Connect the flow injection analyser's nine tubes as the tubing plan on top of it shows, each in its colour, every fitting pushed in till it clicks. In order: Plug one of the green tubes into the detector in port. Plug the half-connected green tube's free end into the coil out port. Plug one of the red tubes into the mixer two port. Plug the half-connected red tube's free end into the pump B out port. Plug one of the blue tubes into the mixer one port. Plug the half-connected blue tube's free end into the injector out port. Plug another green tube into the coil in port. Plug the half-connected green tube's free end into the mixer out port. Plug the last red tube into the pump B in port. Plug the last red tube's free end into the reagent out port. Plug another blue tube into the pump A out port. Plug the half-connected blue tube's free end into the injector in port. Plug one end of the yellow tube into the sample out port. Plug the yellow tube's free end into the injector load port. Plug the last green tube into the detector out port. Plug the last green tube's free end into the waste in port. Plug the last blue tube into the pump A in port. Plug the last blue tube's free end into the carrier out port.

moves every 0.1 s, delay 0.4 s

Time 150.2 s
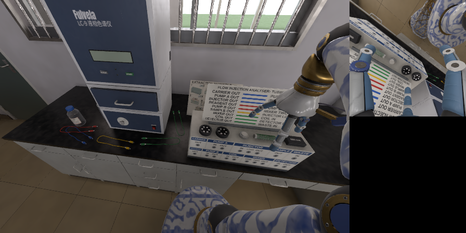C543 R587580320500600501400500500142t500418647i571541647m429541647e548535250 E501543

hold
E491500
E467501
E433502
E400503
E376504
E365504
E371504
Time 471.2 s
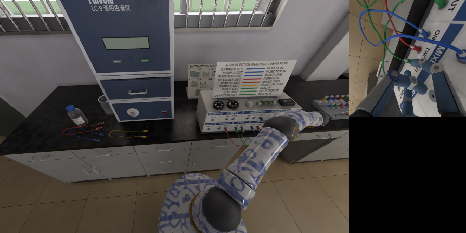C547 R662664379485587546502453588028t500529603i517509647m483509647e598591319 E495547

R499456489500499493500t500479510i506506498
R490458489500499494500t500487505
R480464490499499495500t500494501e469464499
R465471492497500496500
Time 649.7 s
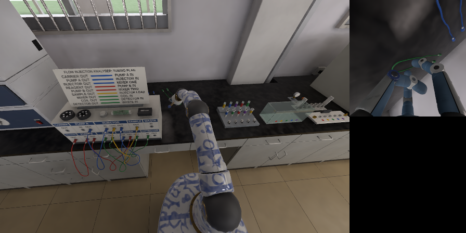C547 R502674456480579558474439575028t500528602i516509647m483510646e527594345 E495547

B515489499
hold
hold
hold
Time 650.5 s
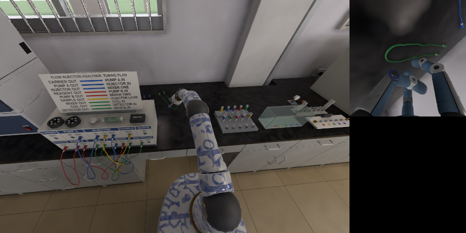C547 R502674456480579558474438574028t500528602i516509647m483510646e527594346 E495547

hold
Ri496498500
hold
hold
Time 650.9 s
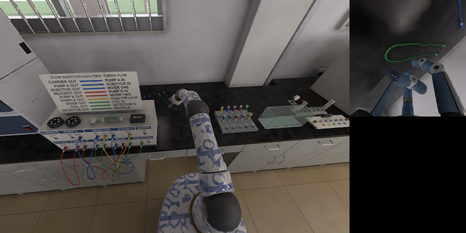C547 R502674456480579558474438575028t500528603i516509647m483510646e527594345 E495547

hold
hold
hold
hold
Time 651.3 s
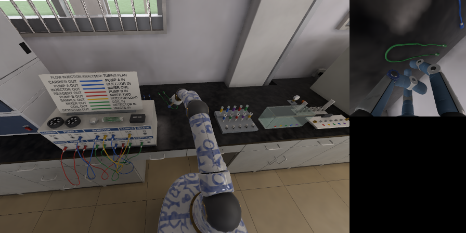C547 R502674456480579558474438575021t500528602i512507647m488507646e527594345 E495547

R499507499
R498515498
R497521498
R498520498
R499517498
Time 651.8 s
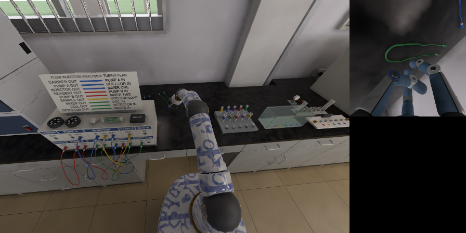C547 R502674456480579558474438574021t500528602i512507647m488507646e527594345 E495547

R500512497
R504506489499500500500t500500499
R509502479t500500498
R513501469498500499500t500500499i501497499m499498500
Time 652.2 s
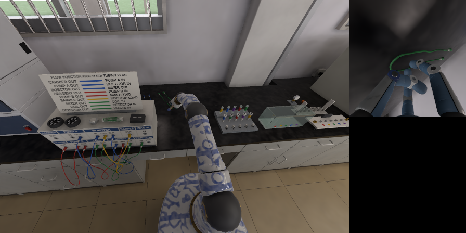C547 R501683455480579558474439575021t500528603i512507647m488507646e527598346 E495547

R514501464497499499500i502495499m499496500
R515500462496499499500t500500501i502494499m498495500
R515501462496500499500i502494499m498494500
R515501462496500499500t500500501i501495500
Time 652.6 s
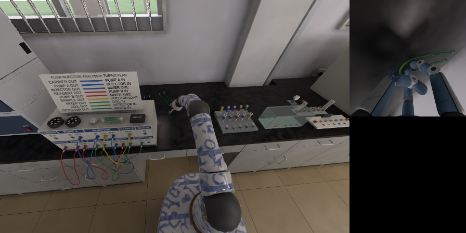C547 R504685449480579558474439575021t500528601i511509647m489508647e529594346 E495547

R515501462496500499500m500496500
R515502462496500499500
R515502462496500499500
R515502462496500499500
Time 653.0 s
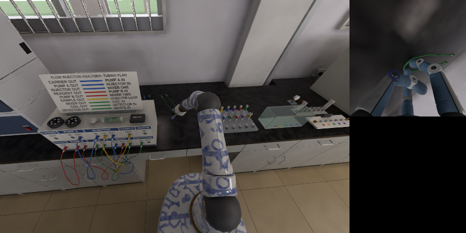C547 R509685436481581556473441576021t500528602i512505646m488506647e535581341 E495547

R515502461496500499500
R515502462
R515502462497500500500
R515502462496500500500
